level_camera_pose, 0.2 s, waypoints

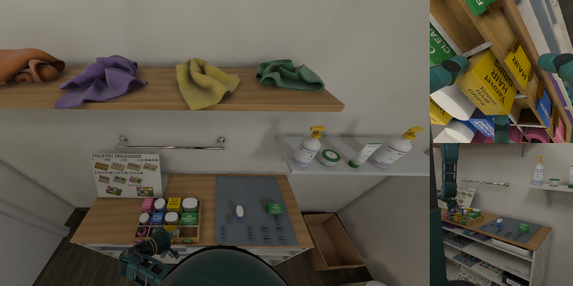R -235 856 209, 2 91 41, -88 21 -43, 82, tips 0 -49 153, 47 27 153, -39 22 153. Base. Head 8 44. Camera 924, 0 69 72, 100 0 0
R441714302502591541412521457082t500500500i500500500m500500500 B500500500 E500500

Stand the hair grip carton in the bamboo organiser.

R441718302502591541412521457068t500509499m510494498
